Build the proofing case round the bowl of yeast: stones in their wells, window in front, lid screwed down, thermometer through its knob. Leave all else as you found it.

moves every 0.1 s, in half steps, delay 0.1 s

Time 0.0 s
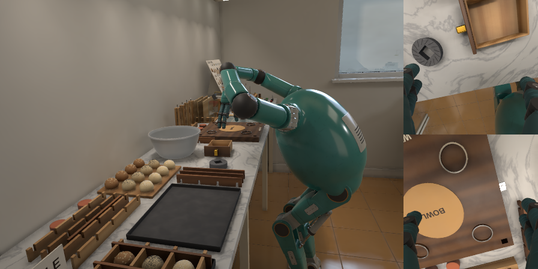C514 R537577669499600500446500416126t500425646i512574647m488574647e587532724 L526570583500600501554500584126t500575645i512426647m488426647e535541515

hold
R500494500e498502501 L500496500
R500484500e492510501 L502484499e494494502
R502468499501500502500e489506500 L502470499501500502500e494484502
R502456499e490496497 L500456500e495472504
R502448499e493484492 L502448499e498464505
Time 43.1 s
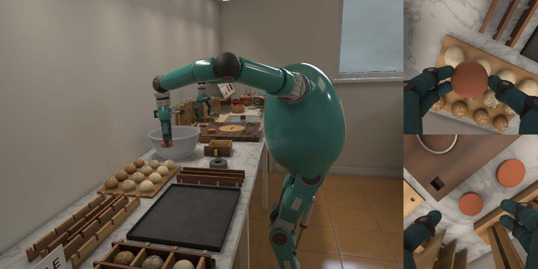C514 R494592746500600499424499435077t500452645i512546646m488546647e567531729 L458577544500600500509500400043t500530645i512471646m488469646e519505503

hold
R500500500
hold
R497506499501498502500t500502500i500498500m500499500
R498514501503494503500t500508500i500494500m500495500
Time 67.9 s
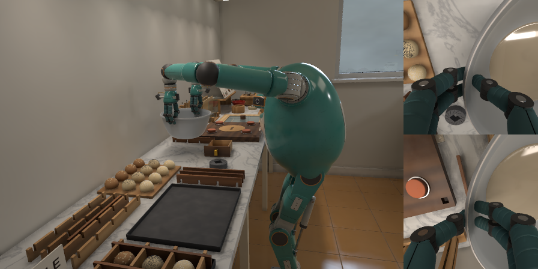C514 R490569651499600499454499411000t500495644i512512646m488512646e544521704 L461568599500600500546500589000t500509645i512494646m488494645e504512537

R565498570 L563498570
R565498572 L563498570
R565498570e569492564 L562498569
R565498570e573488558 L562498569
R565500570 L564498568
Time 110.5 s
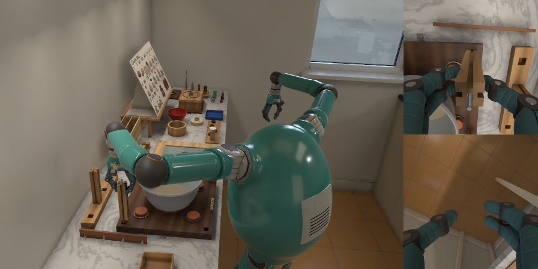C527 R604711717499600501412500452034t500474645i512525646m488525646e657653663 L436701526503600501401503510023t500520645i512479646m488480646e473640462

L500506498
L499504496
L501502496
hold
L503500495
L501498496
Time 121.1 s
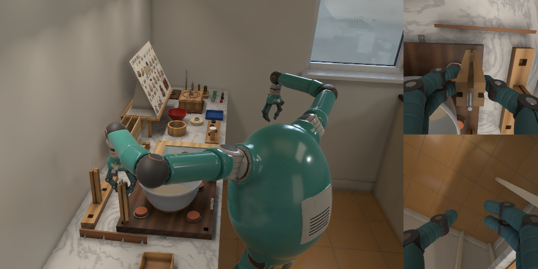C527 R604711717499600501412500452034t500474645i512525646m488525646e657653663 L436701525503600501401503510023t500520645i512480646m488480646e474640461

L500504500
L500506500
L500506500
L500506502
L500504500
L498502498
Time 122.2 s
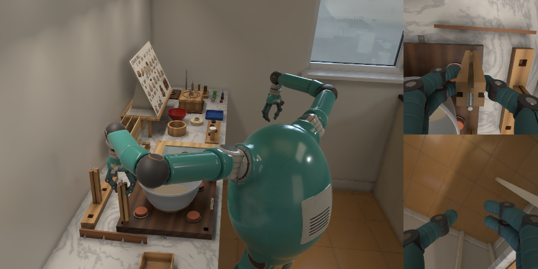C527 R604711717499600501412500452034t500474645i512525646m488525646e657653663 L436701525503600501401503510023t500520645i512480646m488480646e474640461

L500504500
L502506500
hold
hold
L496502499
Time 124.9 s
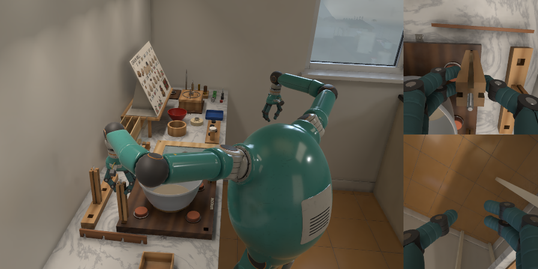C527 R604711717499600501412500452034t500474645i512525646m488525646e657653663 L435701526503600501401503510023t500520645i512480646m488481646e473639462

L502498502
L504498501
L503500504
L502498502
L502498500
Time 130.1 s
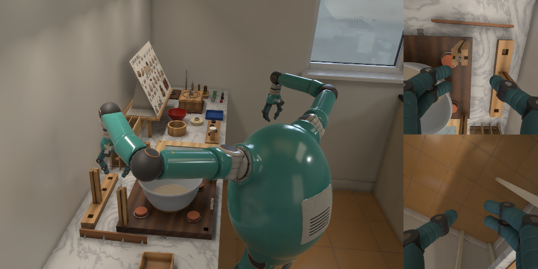C527 R604711717499600501412500452034t500474645i512525646m488525646e657653663 L428683531501600501400501510050t500534645i512467647m488467646e469638467

L419498567i500499500
L421504567500498502500e452506586
L425508564e463502587
L434510557501498504500
L450516542
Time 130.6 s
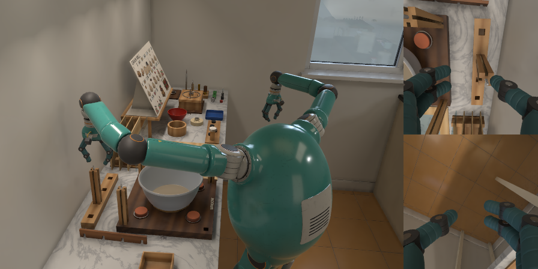C527 R604711717499600501412500452034t500474645i512525646m488525646e657653662 L408683549501600501400501508051t500535645i512466646m488466646e455640490

L467514525
hold
hold
hold
hold
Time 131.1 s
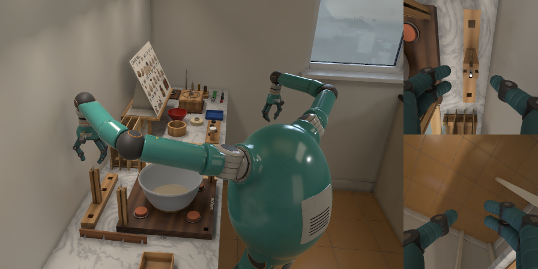C527 R604711717499600501412500452034t500474645i512525646m488525646e657653663 L402686553500600501400500508051t500535645i512466646m488466646e452641499

L499518508502498500500t500499500
L502536514t500494499i500505500m500504500
L502550512t500497500i500503500m500503500
L501554508t500496500i500505500m500504500
L501554504t500495499i500504499m500504499
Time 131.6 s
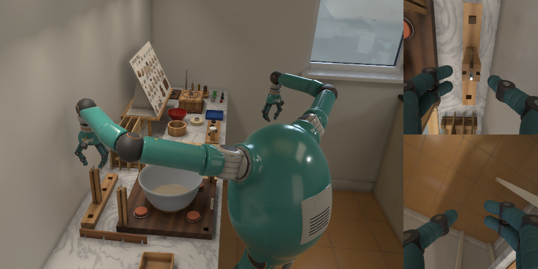C527 R604711717499600501412500452034t500474645i512525646m488525646e657653663 L402694556500600502400500507045t500531645i512469647m488469646e452643499

L500550500t500484496i500512497m500512498
L502544500t500497500i500502500m500502500
L502538500t500504501i500498501m500499501
L500522500t500509503
Lt500505501
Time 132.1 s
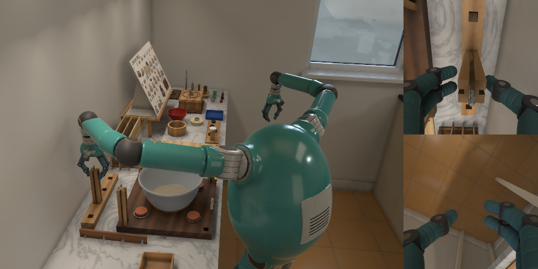C527 R604711717499600501412500452034t500474645i512525646m488525646e657653663 L402706556500600502400500507036t500526645i512473646m488473646e451647498

L500500500
Lt500495500i500504500m500504500
Li500505500
Lt500495500m500504500
Lt500495500i500505500m500504500
Lt500495500i500505500m500504500
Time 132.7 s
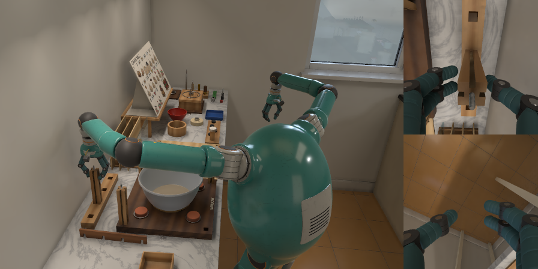C527 R604711717499600501412500452034t500474645i512525646m488525646e657653663 L402706556500600502400500507032t500525646i512476646m488476646e451647498

Lt500495500m500504500
Lt500500499i500499500m500501500
Lt500488495i500509497m500508497
Lt500476489i500519493m500517494
Lt500468483i500526489m500524490
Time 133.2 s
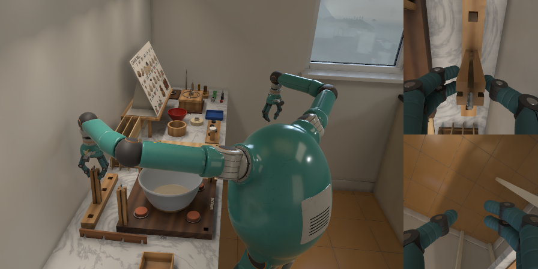C527 R604711717499600501412500452034t500474645i512525646m488525646e657653663 L402706556500600502400500507025t500521645i512479646m488479646e451647498

Lt500469484
Lt500470485
Lt500471485
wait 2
L500484500
L500466500
L500444500
L503430495
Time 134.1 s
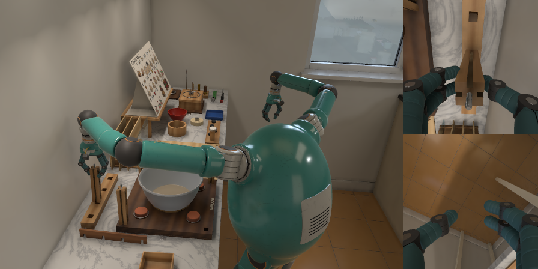C527 R604711717499600501412500452034t500474645i512525646m488525646e657653663 L402703556500600502400500507023t500519644i512479646m488480646e451646498

L510422488
L517418481
L521420477
L521430479
L516452483
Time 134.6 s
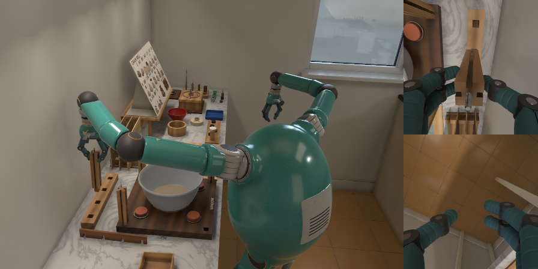C527 R604711717499600501412500452034t500474645i512525646m488525646e657653663 L406682552500600502400500507023t500519644i512479646m488480646e453640495

L510472488
L505488493
hold
hold
hold
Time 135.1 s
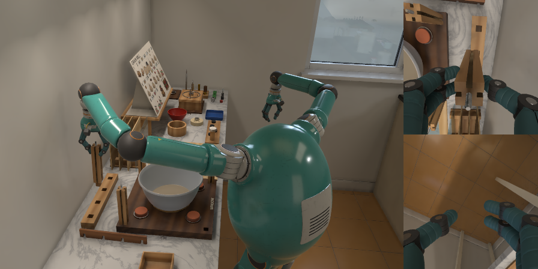C527 R604711717499600501412500452034t500474645i512525646m488525646e657653663 L408675549500600502400500507023t500519644i512479646m488480646e454639493

B500500502
B500500509
B501500518
L500500500 B501501528
B501501538
B501501547
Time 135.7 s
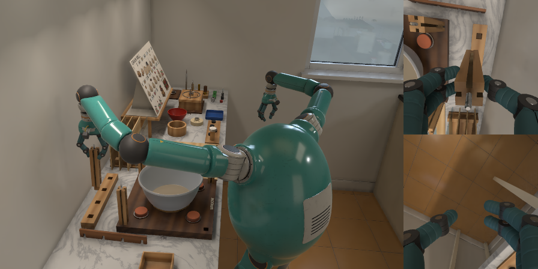C527 R596711718499600501415500448034t500474645i512525646m488525646e651653666 L408675541500600502400500502023t500519644i512479646m488480646e457639488

B501501554
B502501561
B502501567
B502501573
Lt500472486i500526489m500524490 B502501576
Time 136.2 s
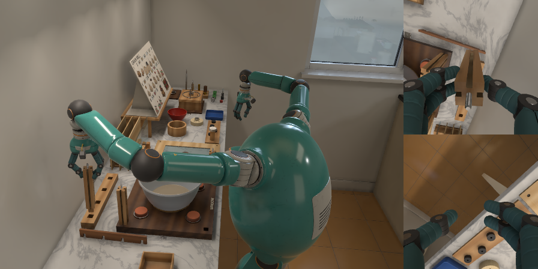C527 R558711718499600501428500431034t500474645i512525646m488525646e624653679 L412675506499600502402500481023t500519644i512479646m488480646e471639464

B502502579
B502502581
B502502582
B502501581
B502501579
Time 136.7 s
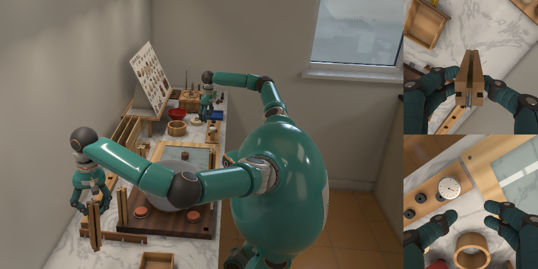C527 R508711705499600500451500413034t500474645i512525646m488525646e582653687 L431675459499600502412500453023t500519644i512479646m488480646e500639436

B502501576
B502502572
B502502566
B502501560
B501501552
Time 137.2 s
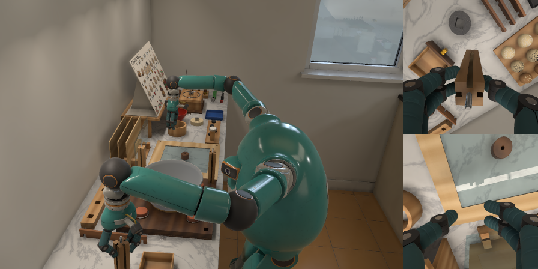C527 R466711679499600500477500403034t500474645i512525646m488525646e542654683 L460675422498600501428500430023t500519644i512479646m488480646e532639419

B501501544
B501500535
B501500527
B500500517
B500500507
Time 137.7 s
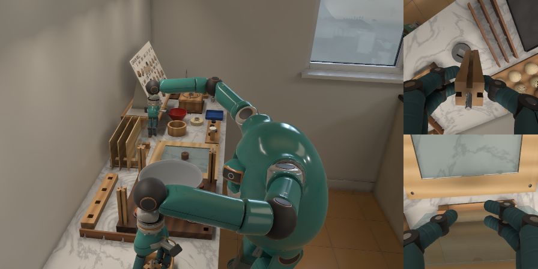C527 R446711660499600500493500400034t500474645i512525646m488525646e521653676 L480675405498600501440500420023t500519644i512479646m488480646e552639414

hold
hold
hold
hold
hold
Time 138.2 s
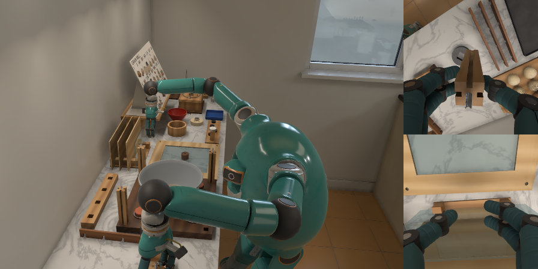C527 R445711659499600500494500400034t500474645i512525646m488525646e519653675 L482675404498600501441500419023t500519644i512479646m488480646e554639413

R500486500498510500500t500504500i500496500m500495500 L507502517500512500500
R500472500498522500500 L512506541500526500500
R498458500496536503500t500504500i500496500m500495500 L520510566500542500500
R496450501494548503500t500504500i500496500m500495500 L525516587500556500500
R492450501494556503500t500504500i500496500m500496500 L530518603500566500500
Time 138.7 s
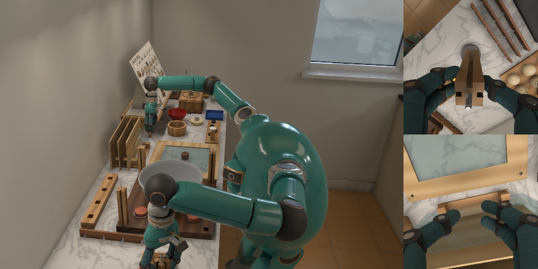C527 R444704659497600498474497403026t500478645i512521646m488520646e520652675 L485677414499600501424499435023t500519644i512479646m488480646e557639412

R488454502493562505500t500501500i500499500m500499500 L533518612502570500500
R484464500493566505500t500503499i500497499m500497499 L534518614502572500500
R482472503495568505500t500502500i500498500m500499500 L534518614502574500500
R478484501495566507500t500504499i500497499m500497499 L534518614502574500500
R476488502495566509500t500509497i500493498m500493498 L534520614502574498500e475494506
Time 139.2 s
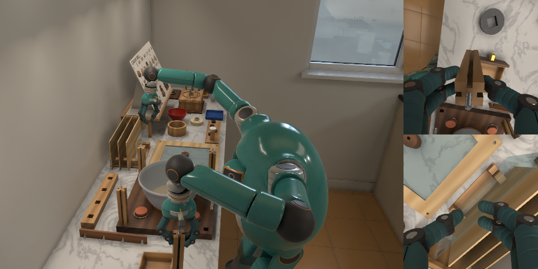C527 R440694659491599495425490435018t500482645i512517646m488517646e519650674 L494682444499600501400499496023t500519644i512479646m488480646e561639412

R476492502495566507500t500500501i500499501m500500501 L532520615502574498500e465492509
R478496501495566507500t500501500i500499500m500499500 L534518614502574500500
R480502499497560507500t500495502i500503501m500503501 L534520614502574500500
R484504498497552507500t500497501i500502501 L534520614500574500500t500472487i500527488m500525489
R488506500499540504500 L534520614500572500500
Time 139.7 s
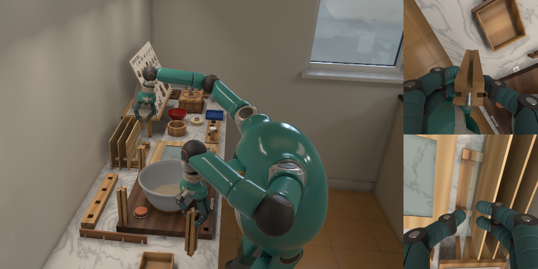C527 R434693659482598498402482488014t500484645i512515646m488515646e517650674 L503688475500600501421500561023t500519644i512479646m488480646e550638415

R492508503498526502500 L534520614502572500500e410498546
R496506501498512502500e502494500 L534520614502572500500e404498559
R500502500500504502500 L533522612502572500500e400502574
L530520605502568500500e407504581
L526522591500560500500e417508581
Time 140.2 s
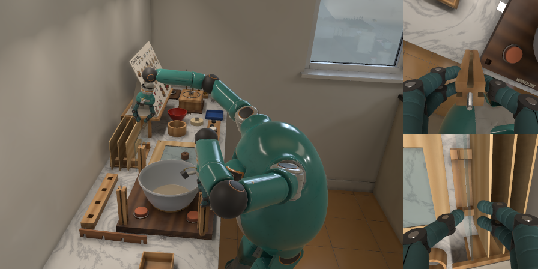C527 R433694659480598501402480504017t500483645i512517647m488516646e517649673 L512694506500600500477500597023t500520645i512479646m488480646e524638429

R500502500 L521520570500544500500e439508566
L515516544502528500500e464508544
L507508521502514500500
hold
hold
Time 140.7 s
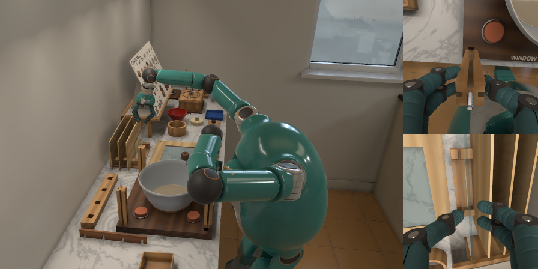C527 R433694659480598501402480504017t500483645i512517647m488516646e517650674 L516698519500600500508500600023t500520645i512479646m488480646e510639444

hold
hold
L496504501500502500500
L494508501
L494508501498502500500
L496508501498504500500
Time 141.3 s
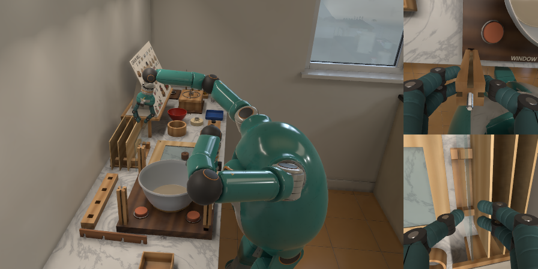C527 R433694659480598501402480504017t500483645i512517647m488516646e517650674 L515699519500600500508500600023t500520645i512479646m488480646e510640444

L498510500
L500510498
L500510500
L500510500
L500510500
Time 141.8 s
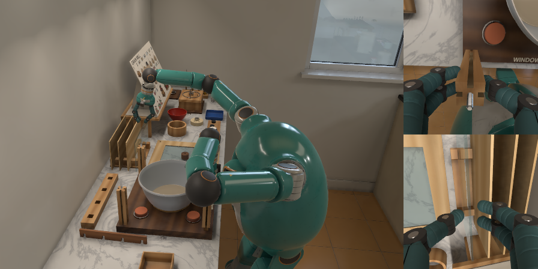C527 R433694659480598501402480504017t500483645i512517647m488516646e517650674 L514701519500600499510501599023t500520645i512479646m488480646e509642445

L500510500
L500510500
L500510500
L500510500
L500510500
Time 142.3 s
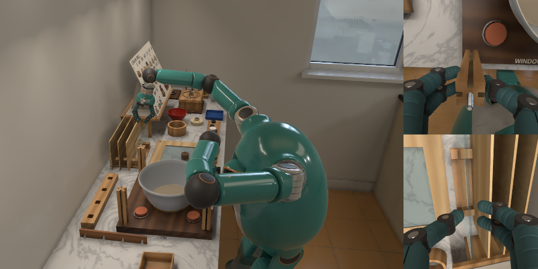C527 R433694659480598501402480504017t500483645i512517647m488516646e517650674 L514704519500600499510501599023t500520645i512479646m488480646e508644445

L500510500
L500510500
L500510500
L502510500
L500498498
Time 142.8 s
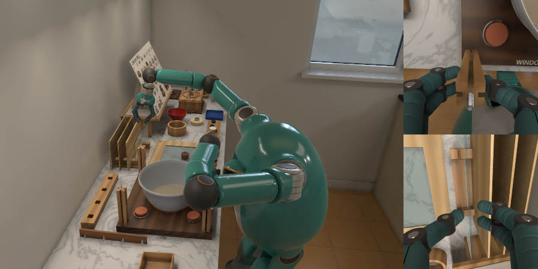C527 R433694660480598501402480504017t500483645i512517647m488516646e517650674 L514707520500600499510501599023t500520645i512480646m488480645e508645445

L500498498
hold
hold
hold
hold
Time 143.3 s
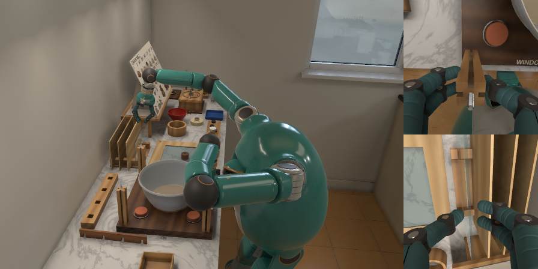C527 R433694659480598501402480504017t500483645i512517647m488516646e517650674 L514706519500600499510501599023t500520645i512480646m488480645e508645445

R496514501
R494530501
R494540501 L500500500
R494542501
R496538501
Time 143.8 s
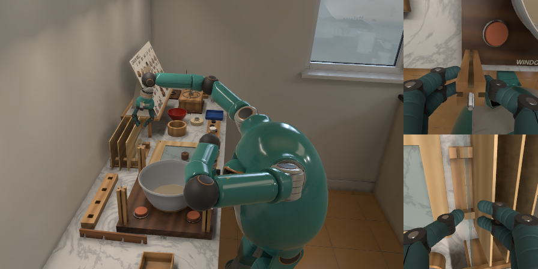C527 R432701660480598500402480504017t500483645i512517647m488516646e517651674 L514706519500600499510501599023t500520645i512480646m488480645e508645445

R498532500
R500526500
R500522500
R500512500
hold
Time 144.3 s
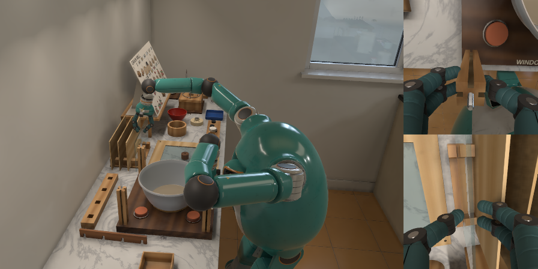C527 R432708660480598500402480504017t500483645i512517647m488516646e517654674 L514706519500600499510501599023t500520645i512480646m488480645e508645445

hold
Rt500504500i500494499m500496500
hold
Rt500505500i500495500m500496500
Rt500505500i500496500m500496500
Rt500504500i500496500m500496500
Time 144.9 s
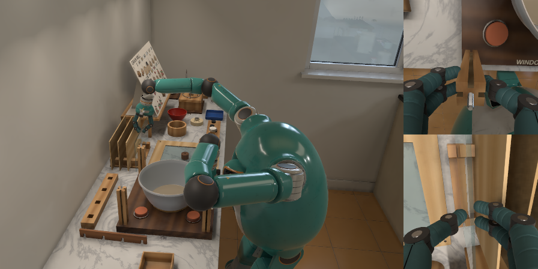C527 R431708660480598500402480504008t500487645i512512646m488512646e517654674 L514706519500600499510501599023t500520645i512480646m488480645e508645445

Rt500505500i500495500m500496500
Rt500500501i500495500m500496500
Rt500505498i500496499m500497499
Rt500517491i500488494m500488494
Rt500528482i500480488m500480489
Rt500530480i500477486m500478487
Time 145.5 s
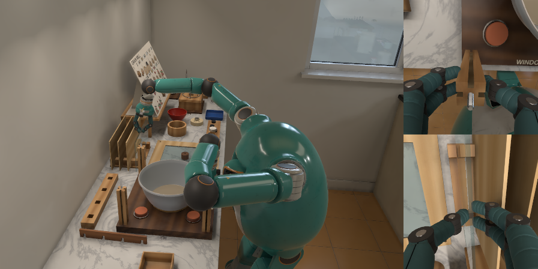C527 R431708660480598500402480504000t500491645i512508647m488508646e517654674 L514706519500600499510501599023t500520645i512480646m488480645e508645445

Ri500477487m500478488
Rt500528482
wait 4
R500496500
hold
hold
hold
Lt500485495i500514495m500512496
Lt500501500i500501500m500501500
Lt500501500i500499500m500499500
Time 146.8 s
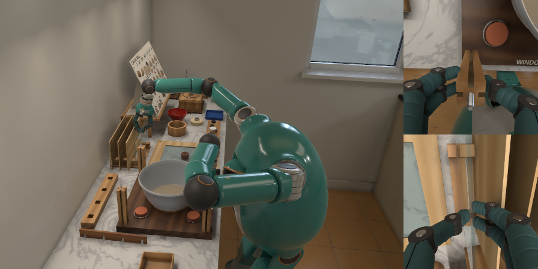C527 R431708660480598500402480504000t500492644i512507646m488508646e517654674 L514706519500600499510501599023t500520645i512480646m488480645e508645445

Lt500502500i500497500m500497500
Lt500502500i500496500m500496500
Lt500506500i500494500m500493500
Lt500507500
Lt500505500
